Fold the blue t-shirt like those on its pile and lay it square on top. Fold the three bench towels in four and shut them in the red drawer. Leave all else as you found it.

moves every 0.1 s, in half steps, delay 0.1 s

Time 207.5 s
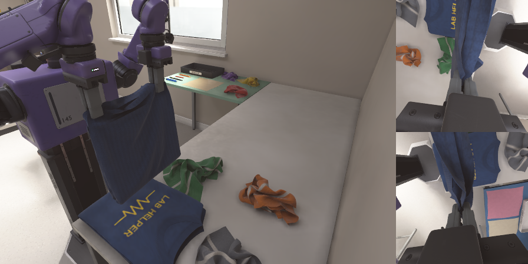C530 R438557373500600500582500442009e371534334 L470557416500600500418500558009e458505499

hold
hold
hold
hold
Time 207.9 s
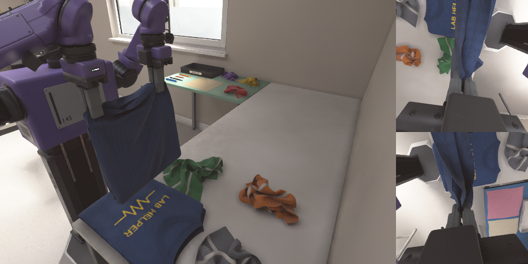C530 R438557373500600500582500442009e371534334 L470557416500600500418500558009e458505499

hold
hold
hold
hold
hold
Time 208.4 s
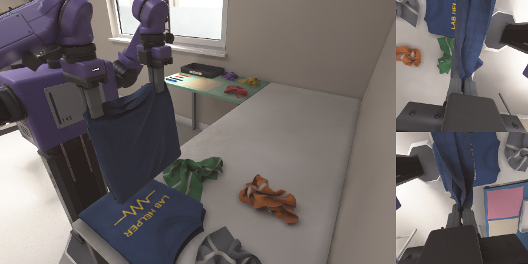C530 R438557373500600500582500442009e371534334 L470557416500600500418500558009e458505499

hold
R488500501 L488500501
R477502502 L477502502
R460506502 L458506503e500500507
R445508503 L445508503e509506509
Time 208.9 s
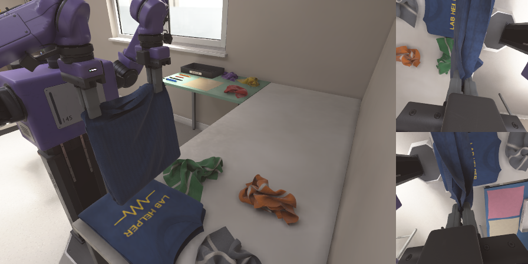C530 R435558373500600500582500442009e368535333 L466558417500600500418500558009e458505500

R436512504499500498500 L434512504499500498500e517512510
R430514506 L428516506e510508507
R433518509497498500500 L428518510e507506507
R434520511 L432520512499498498500e510508507
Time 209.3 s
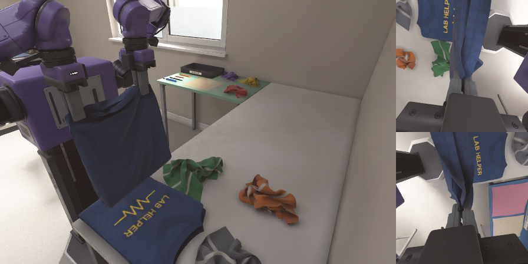C530 R423560374502600500582498442009e358537330 L454560417501600500418501558009e460506501

R437522516 L437524516e509506509
R441524521500500500500 L441526518e504504509
R442528522 L442530522500500500500e509508509
R443532524499500498500 L443530524499500498500e511510509
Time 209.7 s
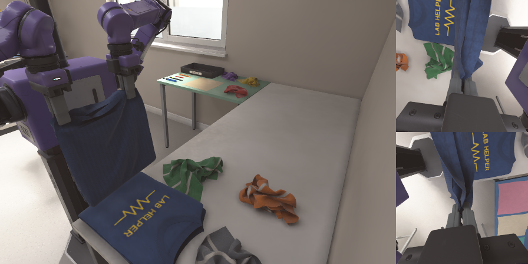C530 R413565377502600499582498442009e350539328 L443565420502600499418502557009e461507503

R449534522 L449534525
R458538521 L458536521
R472538513 L472540513
R486540508 L485540506498500501500
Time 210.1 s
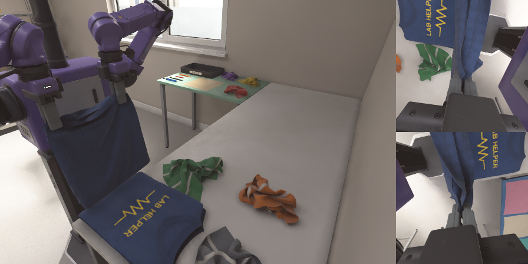C530 R404571380503600498582497442009e345542327 L435571424503600499418503557009e462508503

R494542502 L495542504
R500544500 L500544503
R500544500e501528492 L501544502
R502540499499500498500 L502540499
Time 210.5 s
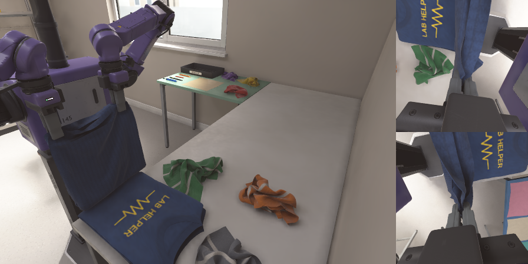C530 R404579381502600498582497442009e344546326 L434579424502600498418503558009e464509502

R508536494 L508536494
R518532487 L518532487
R529528479 L529528479e518516480
R540524473 L539526472e520518476
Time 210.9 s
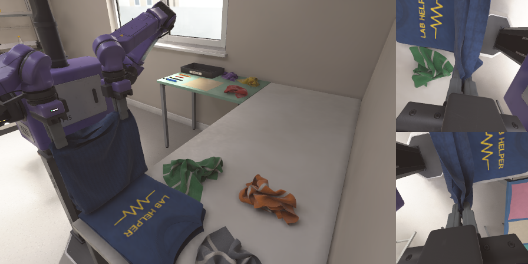C530 R406585379503600498582497442009e345550324 L437585422502600498418503558009e466511499

R547524466 L546524469
R549524465 L550524466
R547528466 L548526468e508508474
R542528469 L544528468e508510474
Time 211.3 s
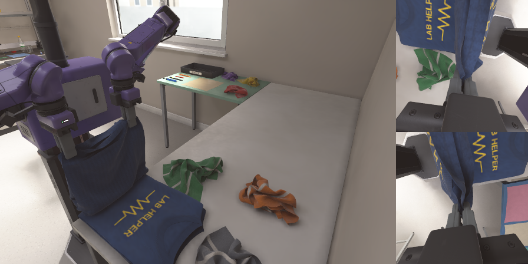C530 R415590373503600498582497442009e348554324 L445590417502600498418503558009e469514495

R539530472500498500500 L540530471
R537532473 L537532473
R537534473e522530499 L536534474500500500500
R538536475500500500500 L537536473
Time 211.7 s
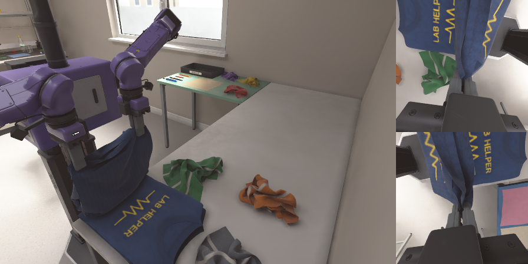C530 R422596368502600499582498443009e352558323 L452596412502600498418503558009e471516490

R536536474 L538538475501500502500
R537538473501500502500 L537538476
R536538474 L536538474
R537540476 L536540474500498500500
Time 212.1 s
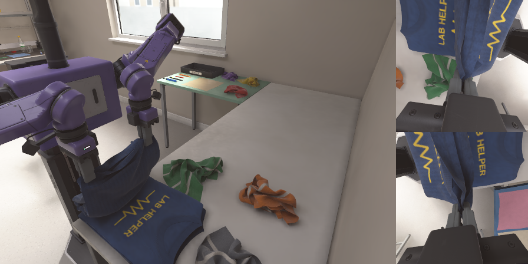C530 R428603363501600500582499443009e356562323 L459603407501600499418501558009e474521485

R536540474 L536540474e517532473
R534542475500500500500 L535542477501500502500e518534474
R532540477 L532540477e517532475
R528536480 L529536479
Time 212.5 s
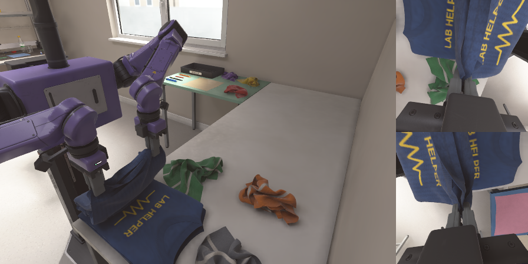C530 R435611358500600500582500442009e359567324 L466611402500600500418500558009e477526480

R523528484500500500500 L523528484500498500500
R515520489e510520503 L515520489
R508510494 L506512495
hold
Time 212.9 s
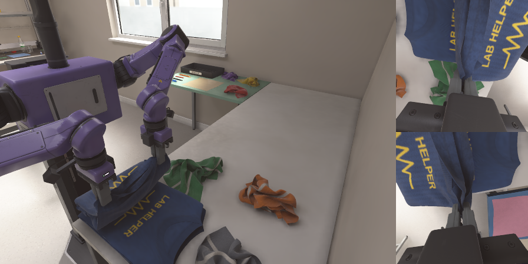C530 R438614357500600500582500442009e361570324 L468614400500600500418500557009e478529478

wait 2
R500500500
hold
R502500499 L502498499
R506500495500498500500 L506498495
R513500491501498502500 L511500492
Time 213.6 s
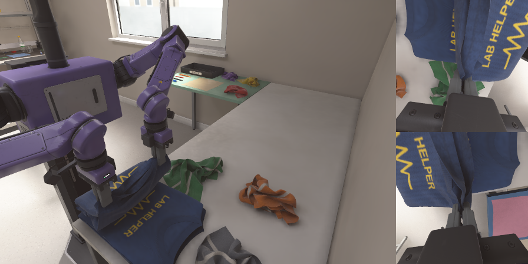C530 R438615356500600500582500442009e361570324 L469615400500600500418500557009e478529478

R521502485 L518502487501498502500
R529504479501498502500 L524504482
R536506474501496502500 L531506478501496502500
R539508472501496502500 L531508475501496502500
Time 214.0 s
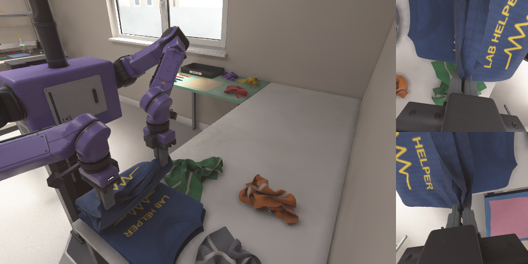C530 R443615353499600501582501443009e365570325 L473615397499600501418499557009e479531475

R538510470501496502500 L531512475501496502500
R534512473501496502500e530516510 L530514476502496503500
R534514475501496502500e527516510 L529514479
R531516478501496502500 L528516480501496502500
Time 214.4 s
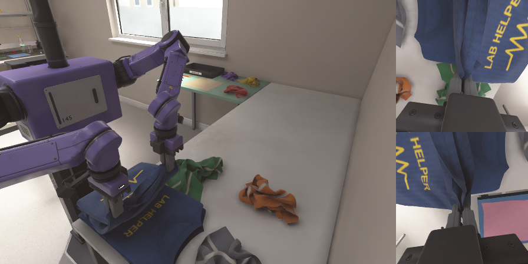C530 R449617349497600502584503445009e370572327 L478617393497600502417497555009e479534471

R529516479501496502500 L526516481501496502500
R526516481 L523518484501496502500
R523520484502498503500 L521520485501498504500
R521524485502498503500 L519524486501498504500
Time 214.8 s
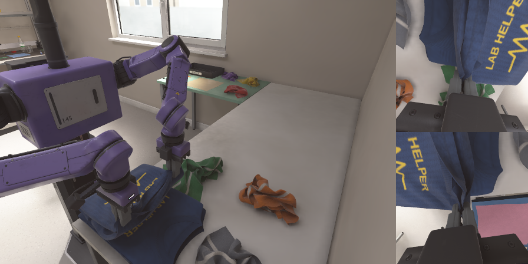C530 R454620345496600503584505447009e374574329 L482620390496600503416495553009e479538467

R519530486502498506500 L519528486504498505500
R519534486501500504500 L518532487504500505500
R516536488502500503500e522522514 L516536488504500505500e505540479
R515538489502500503500e522522514 L516538488502500503500
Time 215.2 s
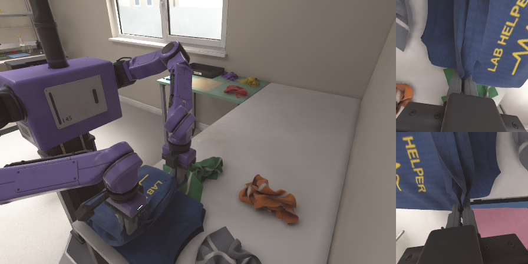C530 R458626342492600504584509447009e379576331 L486625387492600505416491553009e479544463

R513538491504500505500e521522515 L515540489502498503500
R513540491504500505500e521518515 L514540492502500503500
R511538492504500505500e521518515 L511538492504500505500
R511536492 L510536493504500505500
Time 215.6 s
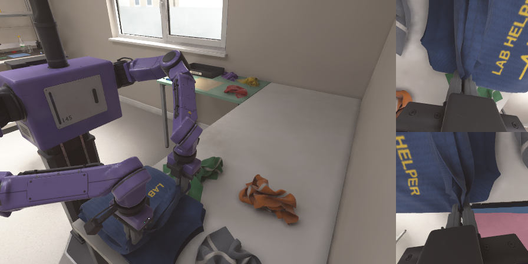C530 R460633341489599507584513447009e382580334 L488633386490599507416488553009e480551459

R510532493502500503500 L510532493
R508530494 L508530494501500502500
R506530495 L508530494501500502500
R506528495500498503500 L506528495502500503500
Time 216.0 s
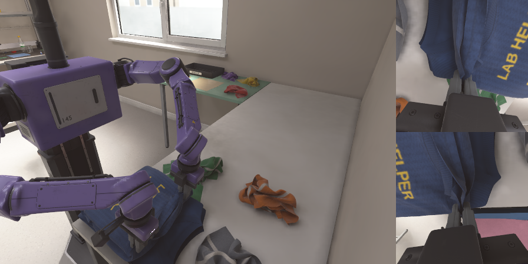C530 R462638339487599508583515447009e385582336 L490638384488599508416485553009e479556456

R506526495 L505526496
R505522496 L505522496
R503518498501500502500 L503520498500498503500
R500516497 L502514499
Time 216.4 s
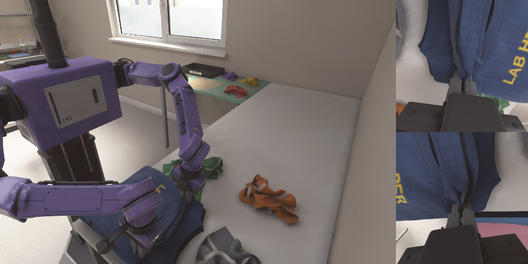C530 R463642339486599509584516448009e387583338 L491643384486599509417484553009e478559454

hold
hold
L501508502502500499500
hold
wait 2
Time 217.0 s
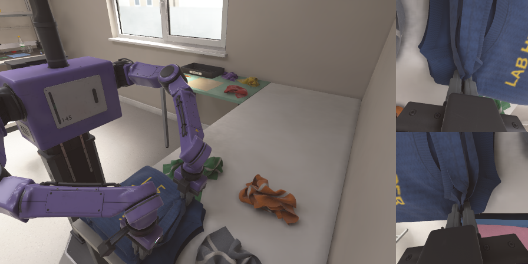C530 R463643339486599509584517448009e387583338 L491643384485599509416483552009e478560454

R499506498498500501504 L500504500500500500504
R499502498498500501510 L502502499500500500510
R500500497 L503498500501500502503
R503492498500500500504 L503494498502500499504
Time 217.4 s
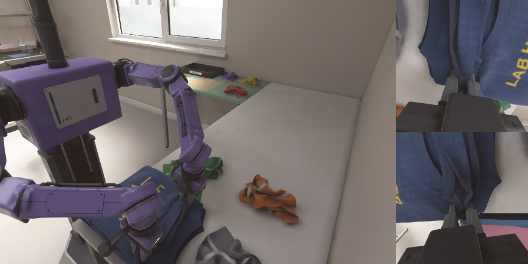C530 R463643338485599509584517448019e387583338 L491643383485598509417483552019e478560454

R505492496499500498500 L505490496
R508492494498500497510 L508492494498500497515
R511494492496500495500e502504503 L511494492496500495500
R515496489496500495511 L515496489496500495511
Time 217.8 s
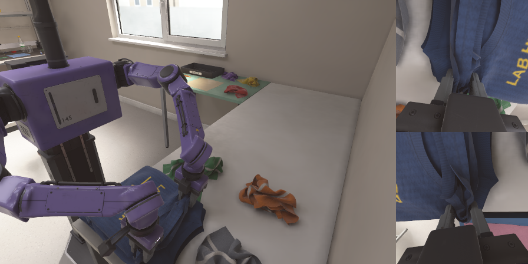C530 R465642337487599508584515448044e388582338 L493642382487599508416485552044e477559454

R515496489496500495500 L515496489496500495500
R513496491496500495510 L513496491496500495510
R511494492498500494500 L510496493496500495500
R508494494498500494500 L508494494496500495500
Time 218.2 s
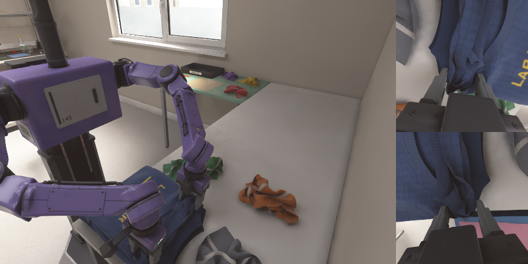C530 R467641336490599506584512447054e389583339 L495641381490599506416488553054e477559453

R505490496496500495500 L505490496495500494500
R503486498495500494500 L503486498495500494500
R502484499495500494500 L502482499495500494500
R502482499 L503482500498500494500
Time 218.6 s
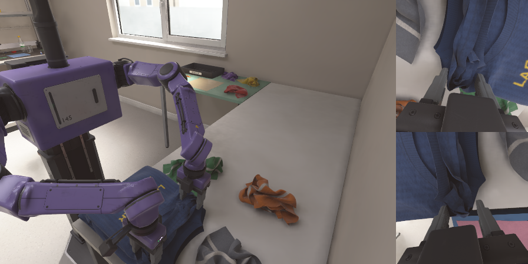C530 R468639335494600504585508447054e387582338 L496639380493600504416492553054e477557454

R502486499498500497500 L502484499
R502488499 L500490500499500498500
R500494500499500498500
hold
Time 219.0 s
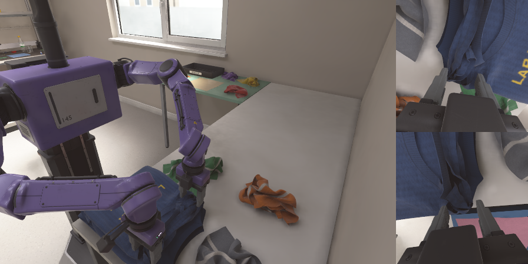C530 R468637335495600503585506447054e387581337 L496637380495600503415494553054e478555455

L500498500
hold
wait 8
R498492504 L498492501
R496484508501502502497 L496484501501502502497
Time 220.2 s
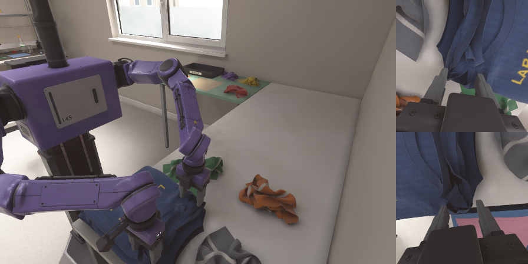C530 R468637335495600503585505447054e386581337 L496637380495600503415494553054e478554455

R495472514502502503500 L488472501502502503500
R491466519504502505493e502492499 L484466502504502505493
R486470525505502506500e500492497 L477470502505502506500
R481480531506504508485 L472480506505504506485
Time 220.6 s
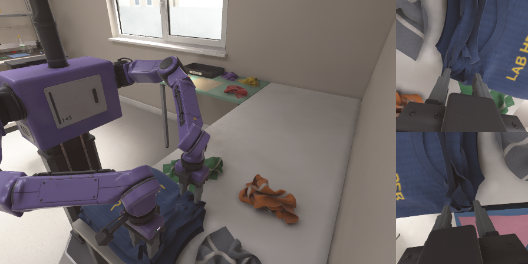C530 R467632338494600504584508446044e386579336 L494632380493600504416492554044e477552455

R475494538506504508500 L464494509506504508500
R471502541506504508485 L459504512506504508485e504500505
R471510541506504508500 L459512512506504508500e504508502
R473516534506504508500 L467516512506506508500
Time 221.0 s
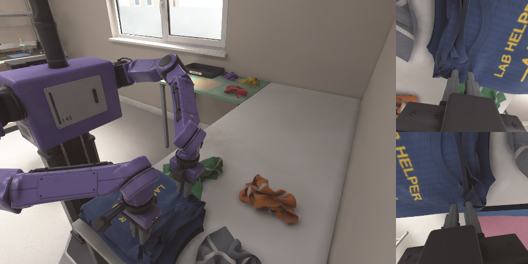C530 R462631344489599508582513445014e384578335 L488631382489599508418486555014e477551456

R480526524506504508500 L477524509505504506500
R488534514505502506500 L485532506505502506500
R493538507504500505500 L491538504504500505500
R497538502504500505500e504524509 L495538504504500505500
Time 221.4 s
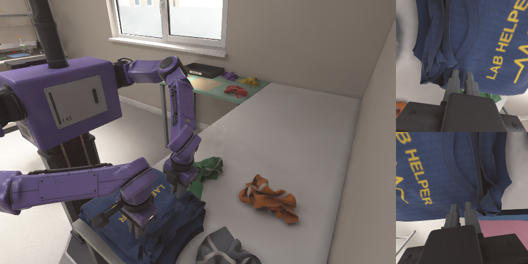C530 R459636348485598511580519443014e384580335 L484636383485598511420481557014e477554455

R502528499 L502528499
R506518495 L508518494
R516510488 L516510488
R524506482 L524506485
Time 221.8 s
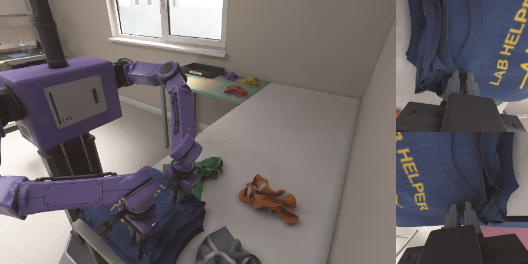C530 R459641348483598512580521444014e385583336 L484640383483598512420479556014e476558453

R529504479 L529506482
R531504478 L531504478
R531504478499500498500 L531504478499500498500
R529502479498500497500 L529502479498500497500
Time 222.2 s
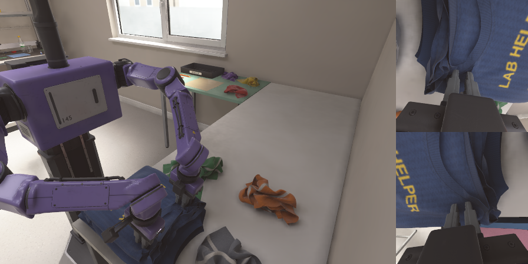C530 R464642344483598512580521444014e391582340 L489641379483598512420479556014e473563448

R528502480496500495500 L528504480496500495500
R525502480495500494500 L529502482495500494500
R526502478495500494500 L529504482495500494500
R526502478495500494500e517504517 L529502482495500494500
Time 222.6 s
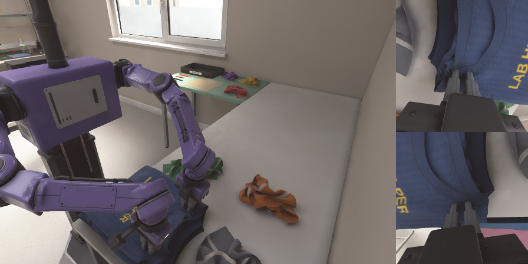C530 R469642341485598511580518443014e394581343 L494642376486598510420482557014e470566445

R529502479495500494500 L530502480495500494500
R528502477493500493500 L530502480495500494500
R530502476491500491500 L532502479494500492500
R530500476492500489500 L530502480493500490500
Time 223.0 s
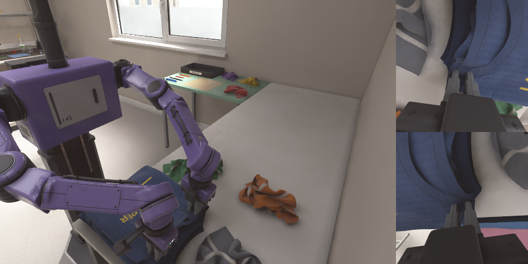C530 R475642336490599507581512443014e398581347 L500642372490599507419487557014e464572439

R524500478492500489500 L527500486492500489500e486514488
R517496483492500489508 L523496488492500489508e518484514
R508480487493500490500 L519480496492500489500e552446534
R499464488493500490505 L515464504492500489505e561428547
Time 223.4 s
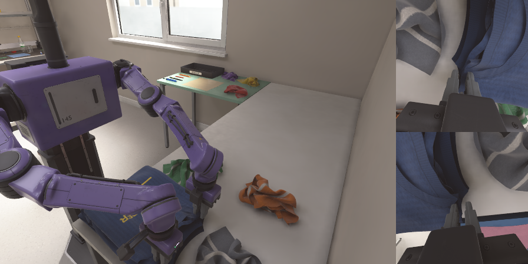C530 R478642333496600503582505443022e398580346 L504642370495600503419495558022e464572440

R491448487493500490500 L511448515493498490500
R487442489494500492500 L505440516494498492503
R489446491495500494500e474486474 L503444515496500495500
R491458494 L501458512498500497500
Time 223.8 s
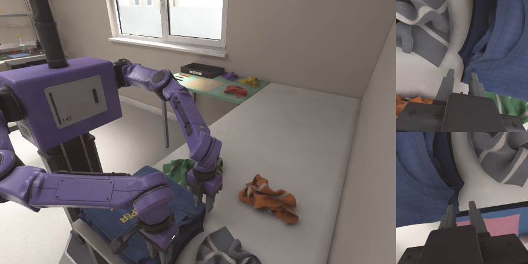C530 R477633331501600499582498442028e392577340 L506633372502600499418502557030e473558448

R495476496 L502476506
R498490497500500500503
hold
hold
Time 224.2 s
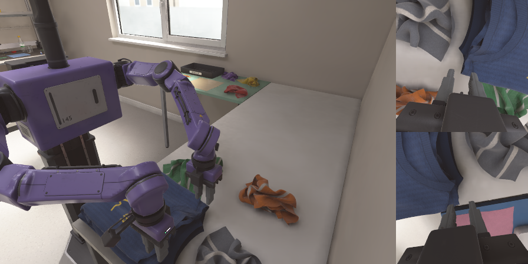C530 R476629330503600498582497442031e391577339 L506629373503600498418503557030e474555450

hold
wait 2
R500496503 L498496501
R498484501e499486498 L498484501e501484502
R500466500e499470498 L500466500e501468502
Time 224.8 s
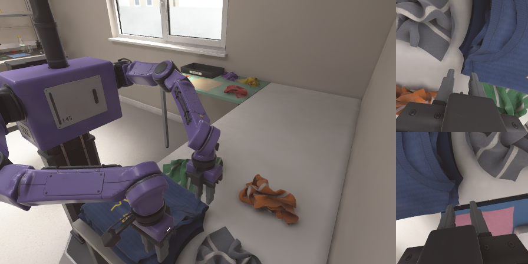C530 R476628330502600498582497443031e391576339 L506628373502600498418503557030e474555450

R500448500e499454498 L500448500e501454502
R500444500e500450500 L500444500e501450502
R498446501e499448498 L501446502e501448502
R500448500e499448498 L501450502e500448500
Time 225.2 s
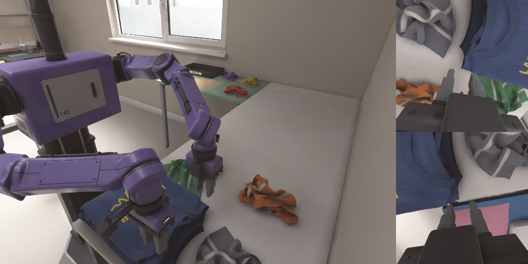C530 R476619330503600498582496442031e391567339 L506619373503600498418503557030e474546450

R500454500e499452498 L500454500e500452500
R500454500e500454500 L499454498e500454500
R500452500e500452500 L500452500e500452500
R500456500e500454500 L500456500e500452500
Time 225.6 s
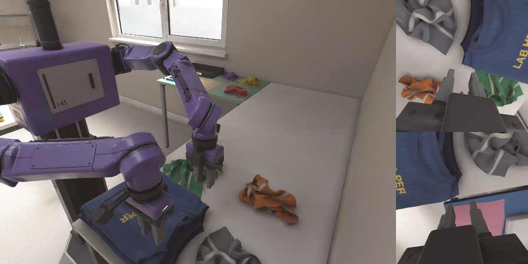C530 R476610330503600498582497442031e391559339 L506610373502600498418503557030e474538450

R500470500e500464500 L498468501e500462500
L498486501
hold
hold
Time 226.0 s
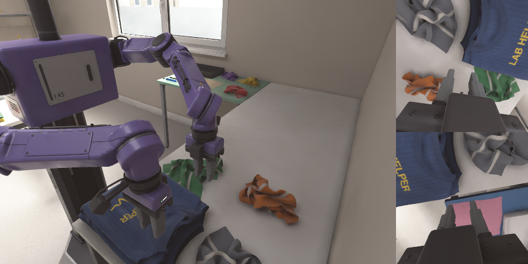C530 R476607330503600498582497442031e391554339 L506607373503600498418503557030e474533450

hold
hold
hold
R491498504 L495498514500496500500
